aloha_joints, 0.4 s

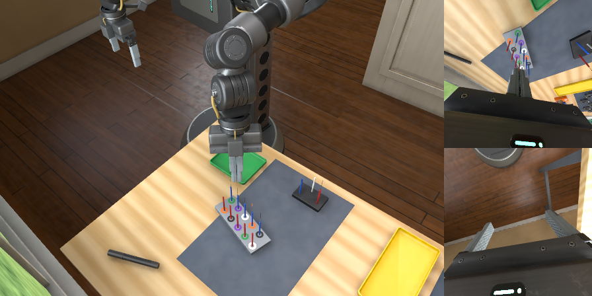R joints 135 -16 -121 77 -54 51 -172, 492 84 194, 0 0 -100, 0 100 0, 110. L joints -41 131 25 76 -65 18 155, 557 632 151, 21 23 -95, -73 68 0, 1. Torso joints 611. Camera 901 1006 812, -42 -52 -74, -73 68 -5
[-0.719, 2.280, 0.433, 1.321, -1.132, 0.319, 2.703, 0.01, 2.350, -0.285, -2.110, 1.342, -0.945, 0.892, -3.002, 1.00, 0.611]

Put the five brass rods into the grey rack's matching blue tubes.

[-0.780, 2.242, 0.442, 1.363, -1.073, 0.256, 2.740, 0.05, 2.350, -0.285, -2.109, 1.343, -0.945, 0.891, -3.001, 1.00, 0.611]
